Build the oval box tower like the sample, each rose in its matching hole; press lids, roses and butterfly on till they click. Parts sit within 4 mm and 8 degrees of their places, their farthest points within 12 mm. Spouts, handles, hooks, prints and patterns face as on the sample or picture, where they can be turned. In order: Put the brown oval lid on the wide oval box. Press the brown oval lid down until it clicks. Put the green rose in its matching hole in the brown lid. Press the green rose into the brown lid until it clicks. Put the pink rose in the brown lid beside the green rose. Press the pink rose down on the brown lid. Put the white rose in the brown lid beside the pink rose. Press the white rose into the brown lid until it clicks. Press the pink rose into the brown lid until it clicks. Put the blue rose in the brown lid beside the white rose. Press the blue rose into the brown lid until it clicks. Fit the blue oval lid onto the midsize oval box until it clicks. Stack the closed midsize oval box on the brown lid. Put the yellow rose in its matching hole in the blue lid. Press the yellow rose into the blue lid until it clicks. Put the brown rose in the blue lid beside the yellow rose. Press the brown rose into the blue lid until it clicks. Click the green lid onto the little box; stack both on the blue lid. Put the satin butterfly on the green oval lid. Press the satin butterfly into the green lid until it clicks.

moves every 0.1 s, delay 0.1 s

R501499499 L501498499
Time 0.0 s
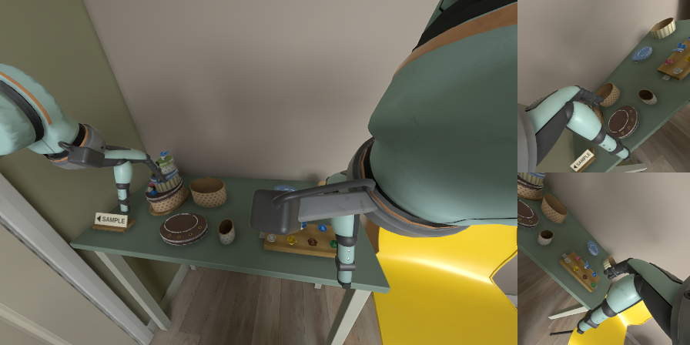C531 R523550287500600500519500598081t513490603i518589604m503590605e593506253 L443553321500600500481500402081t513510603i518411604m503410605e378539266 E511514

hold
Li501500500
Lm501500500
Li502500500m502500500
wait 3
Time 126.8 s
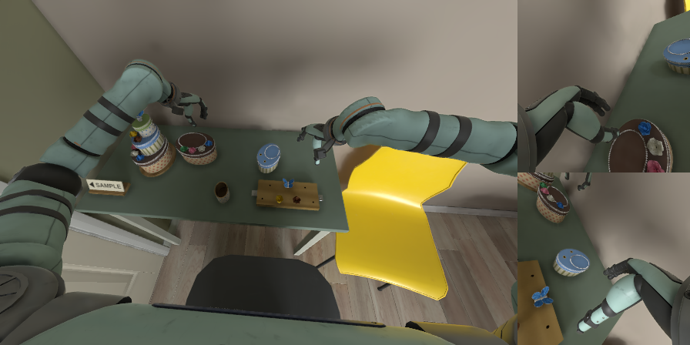C557 R538603333500600501464499593081t513489603i518588605m503589606e615555280 L450603368500600500450500413032t513483605i520439605m505438605e396579291 E504551

hold
R500499499
R499499499
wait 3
B500502495
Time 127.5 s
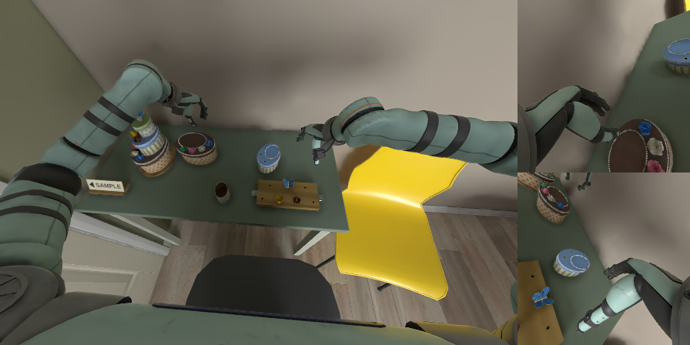C557 R538603333500600501464499593081t513489603i518588605m503589606e615555281 L451603368500600500450500413032t513483605i520439605m505438605e396579291 E504551

B499508482
B497515465
B496522451
B496526442
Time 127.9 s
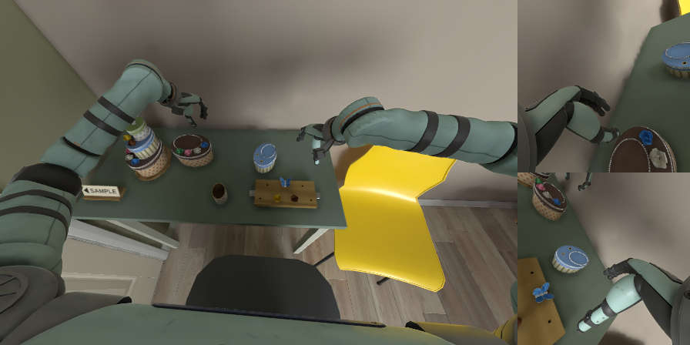C557 R537603333500600501464499593081t513489603i518588605m503589606e614555280 L450603367500600500450500413032t513483605i520439605m505438605e395579291 E504551

B497526440
B497523446
B497519457
B498511474
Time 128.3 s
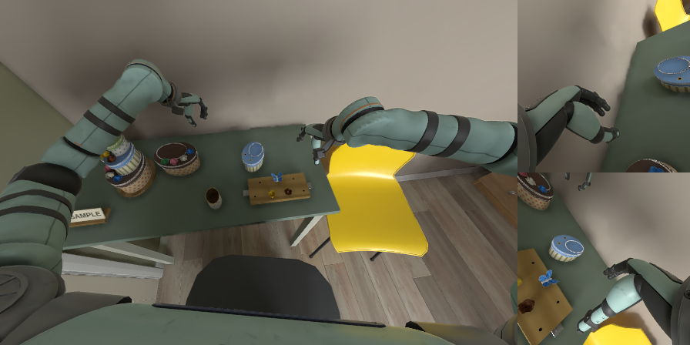C557 R538603333500600501464499593081t513489603i518588605m503589606e616555281 L451603368500600500450500413032t513483605i520439605m505438605e397579292 E504551

hold
hold
hold
hold
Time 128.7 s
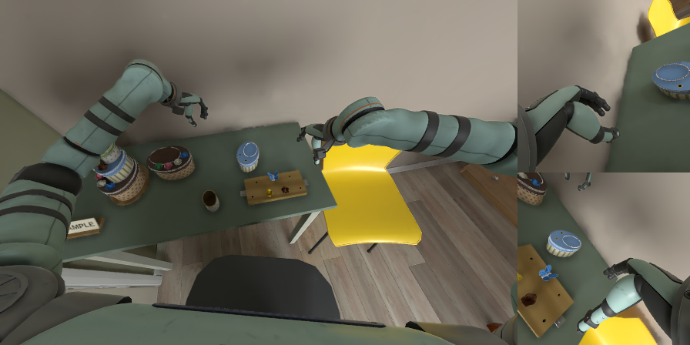C557 R538603333500600501464499593081t513489603i518588605m503589606e615555281 L451603368500600500450500413032t513483605i520439605m505438605e396579291 E504551

R499498499
hold
hold
hold
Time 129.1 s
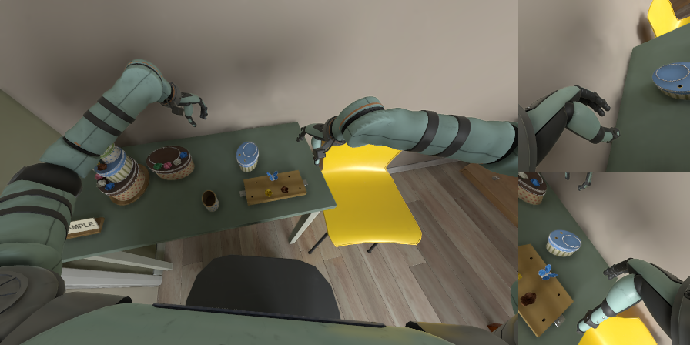C557 R538603333500600501464499593081t513489603i518588605m503589606e615555281 L451603368500600500450500413032t513483605i520439605m505438605e396579291 E504551

hold
E506498
E526490
E555479
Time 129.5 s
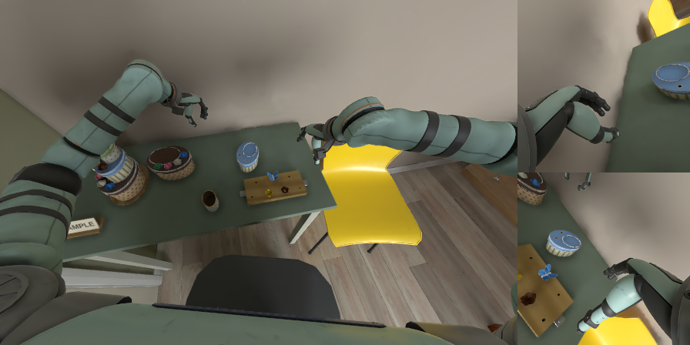C557 R538603333500600501465499594081t513489603i518588605m503589606e615555280 L451603368500600500450500413032t513483605i520439605m505438605e396579292 E504550

E577470
E581469
E562476
hold
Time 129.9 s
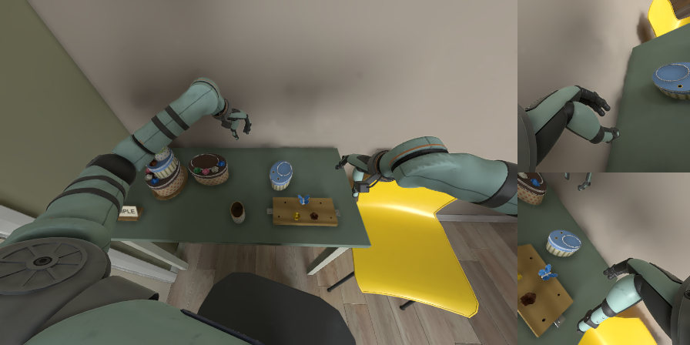C551 R565605318500600501491499600081t513489603i518588605m503589606e624557246 L490605375500600500428500430032t513483605i520439605m505438605e417581316 E520544

hold
hold
hold
hold
